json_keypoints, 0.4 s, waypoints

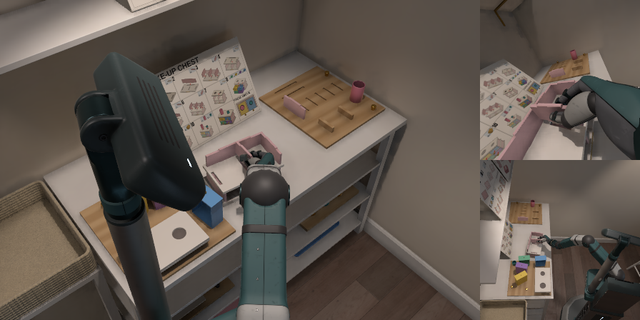R 389 683 916, -20 87 -45, 98 17 -10, 3, tips 16 37 124, 22 54 126, 4 55 125. Base. Camera -90 -218 1980, 31 62 -73, 90 -44 0
{"arm": {"points": [412.4, 579.1, 970.0, 377.4, 681.4, 916.8, 400.0, 685.4, 914.6], "thumb": [15.6, 36.6, 124.1], "index": [21.6, 54.0, 125.5], "middle": [4.3, 55.4, 125.1]}, "base": [0.0, 0.0, 0.000]}

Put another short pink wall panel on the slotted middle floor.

{"arm": {"points": [412.2, 578.6, 959.6, 379.2, 683.7, 911.1, 398.8, 687.1, 909.1], "thumb": [17.3, 52.0, 118.7], "index": [20.3, 42.7, 120.8], "middle": [4.6, 49.4, 122.2]}}
